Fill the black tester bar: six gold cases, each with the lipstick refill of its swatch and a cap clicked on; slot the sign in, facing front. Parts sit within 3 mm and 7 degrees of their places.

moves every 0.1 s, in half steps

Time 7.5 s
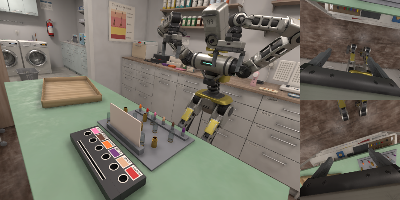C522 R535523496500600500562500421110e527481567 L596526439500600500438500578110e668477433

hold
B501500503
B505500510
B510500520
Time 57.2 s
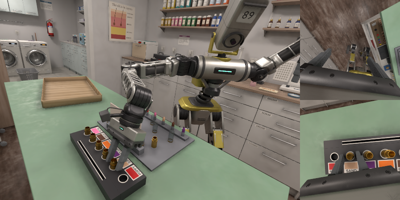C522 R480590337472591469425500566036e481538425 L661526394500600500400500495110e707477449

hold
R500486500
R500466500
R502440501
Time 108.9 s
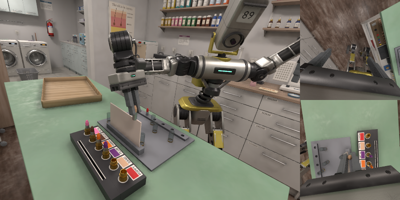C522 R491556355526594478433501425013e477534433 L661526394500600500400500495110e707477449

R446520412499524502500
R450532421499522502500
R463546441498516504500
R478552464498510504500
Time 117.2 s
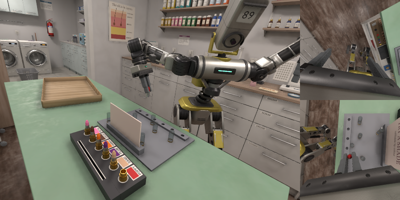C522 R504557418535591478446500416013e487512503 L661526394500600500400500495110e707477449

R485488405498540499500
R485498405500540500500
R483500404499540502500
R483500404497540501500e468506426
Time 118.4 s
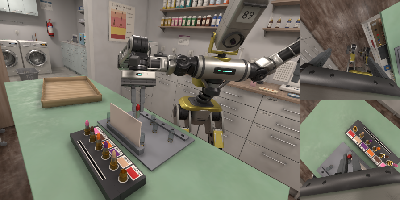C522 R494556359506591459401501488013e473532447 L661526394500600500400500495110e707477449

R483498409499542502500
R483502409499540502500
R483506409499538502500
R483516413499538502500
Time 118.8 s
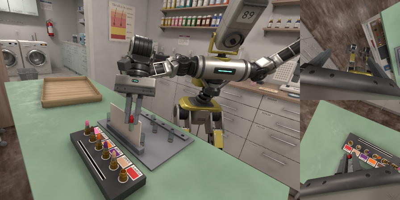C522 R491556340494591459402501517013e482542424 L661526394500600500400500495110e707477449

R485528423499534502500
R488544445499524502500
R492552467498516504500
R495544484
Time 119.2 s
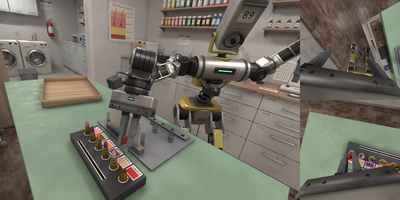C522 R489563328486591461406501535013e489544415 L661526394500600500400500495110e707477449

R498528495
R500516500
R500508500
hold
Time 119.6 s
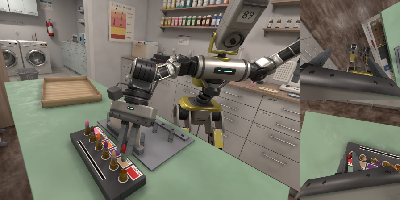C522 R488569327484590460407500537013e489546415 L661526394500600500400500495110e707477449

R500502500
hold
R500500500
R500504500
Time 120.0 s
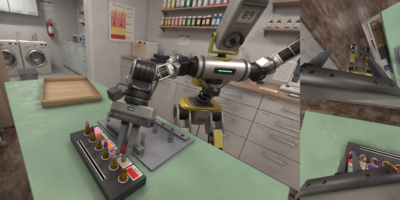C522 R488569327484590460407500537013e489546415 L661526394500600500400500495110e707477449

R500524500
R499546502
R499550502
R500540500
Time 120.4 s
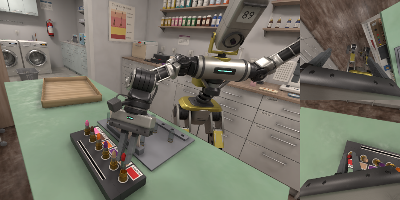C522 R488577327484590460407500537013e489549417 L661526394500600500400500495110e707477449

R500528500
R500522500
R500518500
R500512500
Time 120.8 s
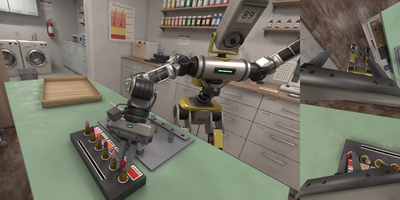C522 R488582327484590460407500537013e489550418 L661526394500600500400500495110e707477449

R500506500
hold
hold
R500502500501500498514
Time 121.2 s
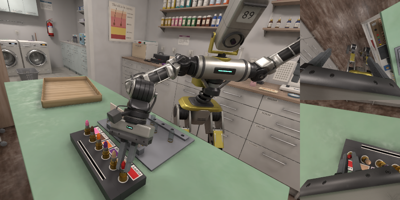C522 R488583327484590460407500537015e489551418 L661526394500600500400500495110e707477449

hold
R501500498500500500500
hold
R500486500
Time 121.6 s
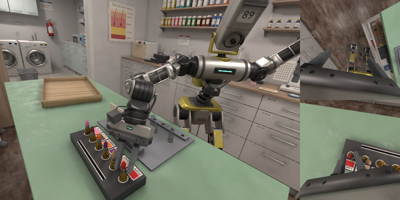C522 R488583327485591461407500537027e489551418 L661526394500600500400500495110e707477449

R499462502
R498432508
R495412520
R487408538500498500500
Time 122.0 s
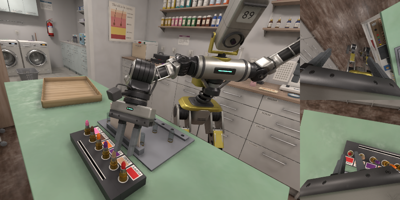C522 R488568330485590460407500536027e488546417 L661526394500600500400500495110e707477449

R478420561500496500500
R470442581500494500500
R466468595502494501500
R464486603503494499500
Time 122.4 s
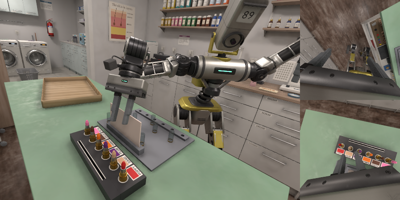C522 R482557345485590460406500533027e479540430 L661526394500600500400500495110e707477449

R463496605501494498500
R465498605500494500500
R467500606500494500500e491378648
R467500606501494498509
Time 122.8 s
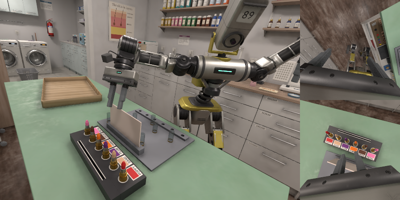C522 R474557367487590459404499529027e472521459 L661526394500600500400500495110e707477449

R463500605501494498500
R463502605501492498500
R465502605501494498500
R465510605501494498500
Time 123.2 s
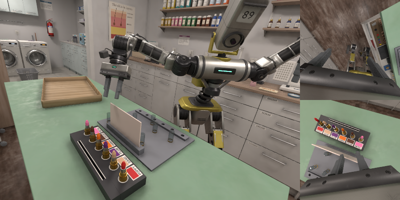C522 R466557389490590459403500525036e479506484 L661526394500600500400500495110e707477449

R465524601502494501500
R469546589502494501500
R476570571e524518550
R483582547501498498500
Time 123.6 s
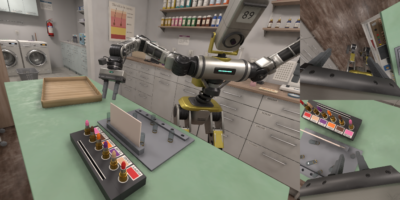C522 R460566408491590458402500521036e486507499 L661526394500600500400500495110e707477449

R491582527
R496564512
R499540502
R500522500
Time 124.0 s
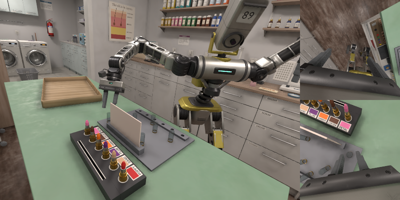C522 R458580411492591458402501520036e486509500 L661526394500600500400500495110e707477449

R499512502
R500506500
hold
hold
hold
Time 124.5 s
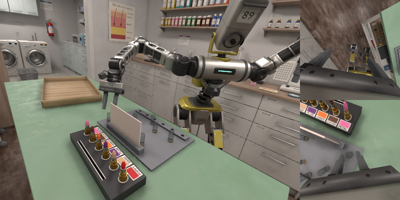C522 R458581411492591459402501521036e486509499 L661526394500600500400500495110e707477449

R503504495
R506510492
R505522494
R502532496
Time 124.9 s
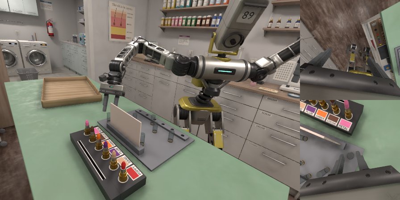C522 R459585410492591459402501521036e485509498 L661526394500600500400500495110e707477449

R501532498
R500526500
R500516500
R500508500
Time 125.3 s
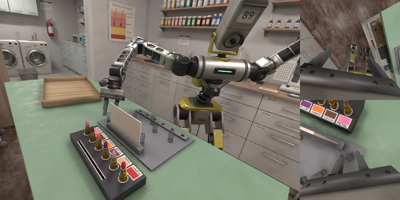C522 R459589410492591459402501521036e484510496 L661526394500600500400500495110e707477449

hold
hold
R500500500499498502464
hold
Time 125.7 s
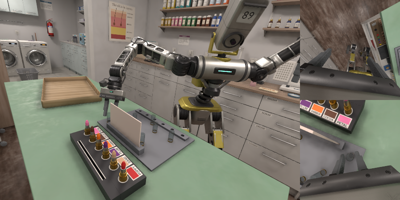C522 R459590410492590458402500520022e484510496 L661526394500600500400500495110e707477449

R500500500500500500500
hold
R498496499
R500476500e504502509
R500450500e510498516
